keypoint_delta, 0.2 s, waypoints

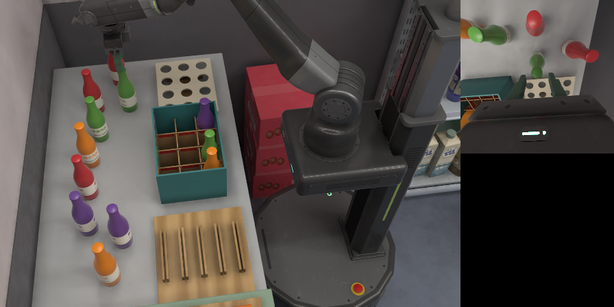R -326 1046 1138, 0 100 0, -14 0 99, 46. Base. Camera 1238, 0 79 61, 100 0 0

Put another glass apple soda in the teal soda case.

R500505500499501500499500500 B500500500
